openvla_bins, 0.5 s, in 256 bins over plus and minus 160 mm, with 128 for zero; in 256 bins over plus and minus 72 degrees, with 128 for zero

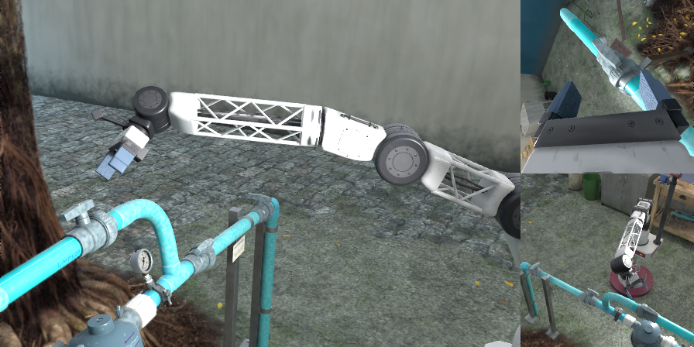R -354 -12 1331, -45 79 -42, -52 15 84, 94. Camera 1742, 6 -94 -34

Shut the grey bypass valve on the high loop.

107 137 115 134 115 130 255
